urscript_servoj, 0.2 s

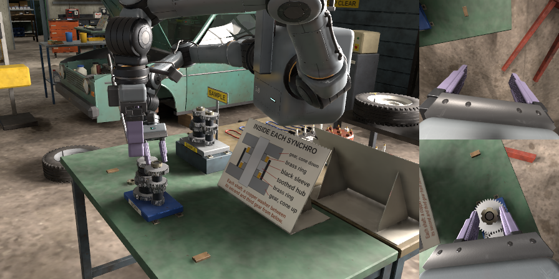R joints 81 56 -96 113 -58 12 -133, 411 -155 191, -9 50 -86, 98 18 0, 47. L joints 144 39 -139 95 -79 38 131, 500 343 446, 0 0 -100, 0 100 0, 94. Torso joints 550. Base. Camera 529 1132 732, -22 -92 -34, -97 22 1
servoj([1.4203, 0.9800, -1.6765, 1.9786, -1.0047, 0.2009, -2.3251]) # right
rq_move(128) # right
servoj([2.5137, 0.6883, -2.4268, 1.6500, -1.3717, 0.6619, 2.2905]) # left
rq_move(0) # left
set_torso([0.550])
set_base([0.000, 0.000, 0.0000])

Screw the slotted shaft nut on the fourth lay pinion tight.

servoj([1.4693, 0.9097, -1.6910, 2.0029, -1.1078, 0.1023, -2.2391]) # right
servoj([2.5138, 0.6887, -2.4266, 1.6509, -1.3716, 0.6618, 2.2912]) # left
set_base([0.000, 0.000, 0.0002])
